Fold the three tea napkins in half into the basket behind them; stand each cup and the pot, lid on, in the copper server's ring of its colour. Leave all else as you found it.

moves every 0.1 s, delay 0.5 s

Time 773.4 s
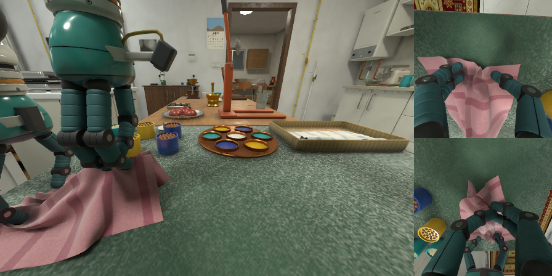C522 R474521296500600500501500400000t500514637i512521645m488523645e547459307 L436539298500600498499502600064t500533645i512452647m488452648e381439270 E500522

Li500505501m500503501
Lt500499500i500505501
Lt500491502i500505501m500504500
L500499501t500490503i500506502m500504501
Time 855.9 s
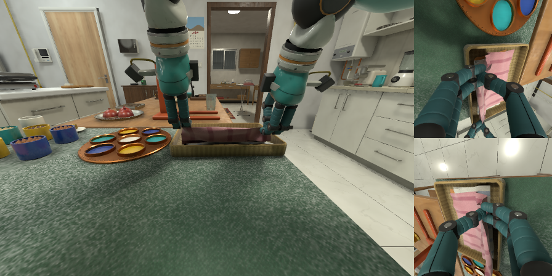C521 R538528334500590544500544410000t500497642i512505644m488506644e608463288 L485523333500590544500456590000t500498640i512497645m488502642e422432296 E500522

R500503510 L500507512
R500503509501500500500 L499506512501500500500
R500503508501500500500 L499507512501500500500
R499503508 L500507512e504503502
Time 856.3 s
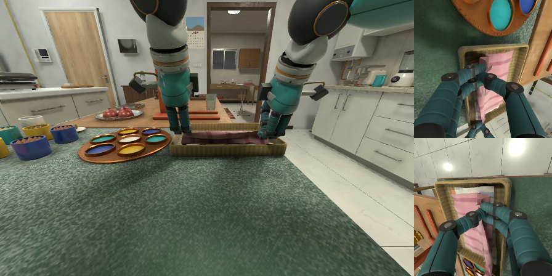C521 R537531339500588548500548412000t500497642i512505644m488506644e607465289 L485526337500588547500453588000t500498640i512498644m488502642e423435298 E500522

R500502507501501500500 L500505510
R500501505 L500503508
R500501503501500500500 L500502505501500500500
L500502503
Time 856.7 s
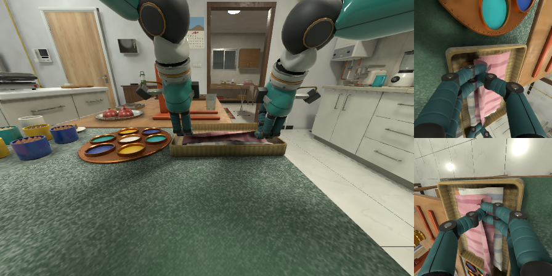C521 R537532343500587549500549413000t500497642i512505644m488506644e606466290 L485529343500587549500451587000t500497640i512498644m488502642e424439299 E500522

R500500500
hold
L500500500
hold
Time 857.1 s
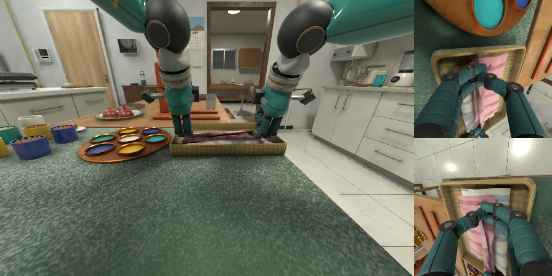C521 R537533346500586550500550414000t500497642i512505644m488506644e605467290 L485531347500587550500450587000t500497640i512498644m488502642e425439299 E500522

hold
R500500501 L500500501
R500499502 L500499502501500500500
R499497504501500500500 L500498503
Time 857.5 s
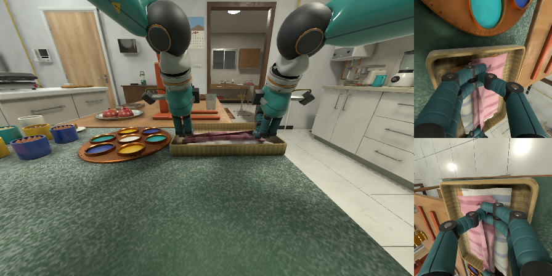C521 R537533346500586551500551414000t500497642i512505644m488506644e606467290 L485532347500586550500450586000t500497640i512498644m488502642e425440300 E500522

R499496505502500500500 L500497504502500500500
R500495507503500500500 L500496506503500500500
R500494509504500500500 L499497508503500501500
R500495510504500500500 L499497510503500500500
R499497510503500500500 L500498510503500500500
R500499512502500500500 L500499512503500500500
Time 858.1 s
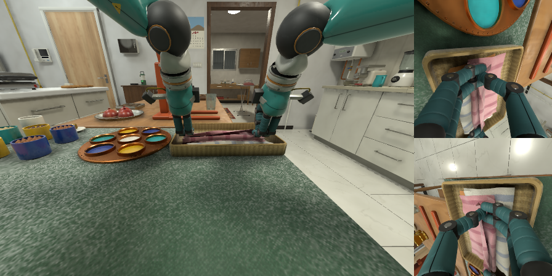C521 R537532347500586552500552414000t500497642i512505644m488506644e605467291 L485531349500586552500448586000t500497640i512498644m488502642e425440300 E500522

R500500514502500500500 L500501513502500500500
R500500515 L499501514502500500500
R500500514502500500500 L499500514e505501501
R499500513 L500501514501500500500
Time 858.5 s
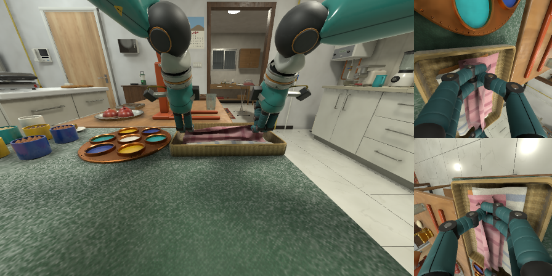C521 R537530352500583556500556417000t500497642i512505644m488506644e605467291 L484529353500583556500444583000t500497640i512498644m488502642e425440300 E500522

R500501512 L501501512501500500500
R500502508 L500503508
R500503505 L500503505500500500500
R500507502496500500500 L499507502497500500500
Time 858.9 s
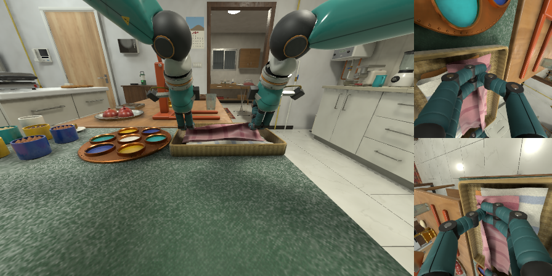C521 R536530358500581558500558419000t500497642i512505644m488506644e603467292 L484530359500582558500442582000t500497640i512498644m488502642e426441300 E500522

R500509500493500500500 L500509500493500500500
R500508499493500500500 L500508499492500500500
R500506497494500500500 L500506498494500500500
R500503497495500500500 L500504498496500500500
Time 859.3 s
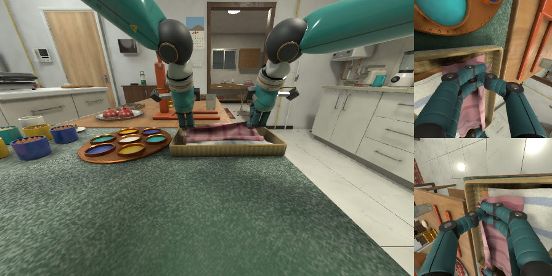C521 R536531362500581559500559419000t500497642i512505644m488506644e601468293 L484531363500581558500442581000t500497640i512498644m488502642e428443301 E500522

R500502498497500500500 L500502498497500500500
R500501499498500500500 L500501499
hold
hold
